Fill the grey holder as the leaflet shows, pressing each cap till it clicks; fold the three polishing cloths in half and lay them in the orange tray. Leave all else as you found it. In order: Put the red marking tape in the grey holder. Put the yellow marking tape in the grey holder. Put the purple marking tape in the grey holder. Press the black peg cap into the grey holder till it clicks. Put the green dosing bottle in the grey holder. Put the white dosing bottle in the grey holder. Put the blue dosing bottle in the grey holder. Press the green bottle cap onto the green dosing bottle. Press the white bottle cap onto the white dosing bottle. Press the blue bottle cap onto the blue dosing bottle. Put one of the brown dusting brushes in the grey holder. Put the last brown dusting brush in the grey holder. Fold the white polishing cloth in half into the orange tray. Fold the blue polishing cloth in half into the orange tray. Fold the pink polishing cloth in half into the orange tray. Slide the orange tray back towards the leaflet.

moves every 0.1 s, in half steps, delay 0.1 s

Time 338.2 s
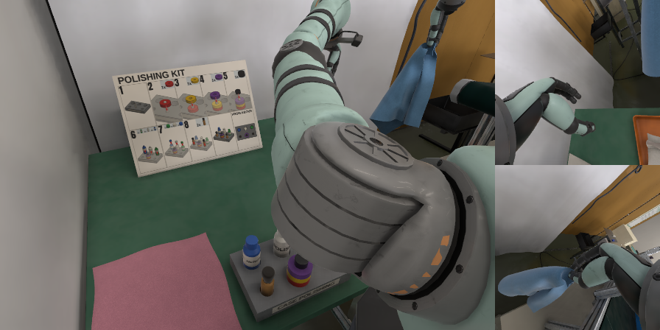C535 R615539438500600500553500585000t515537602i518549605m503543605e638507351 L560566457495600502456500410050t513492604i518429606m503430605e523534369

R503496498
hold
hold
hold
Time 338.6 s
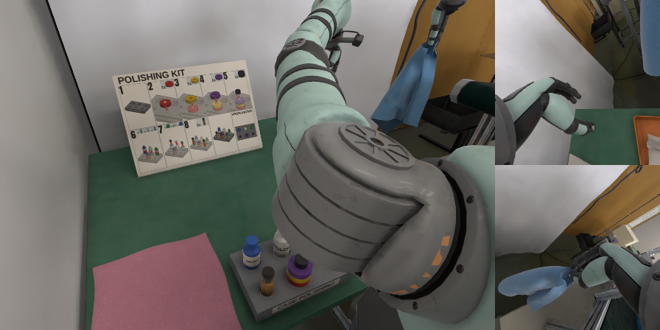C535 R615539438500600500553500585000t515537602i518549605m503543605e638507351 L560565457495600502456500410050t513492604i518429606m503430605e523534369

hold
hold
R500498493 L499498491
L498498490
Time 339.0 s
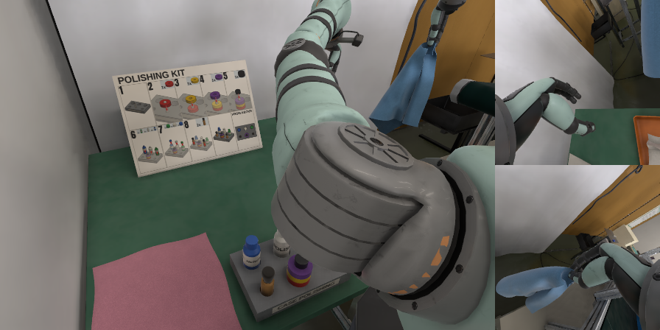C535 R615539438500600500553500585000t515537602i518549605m503543605e638507351 L560566457495600502456500410050t513492604i518429606m503430605e523534369

hold
hold
hold
hold
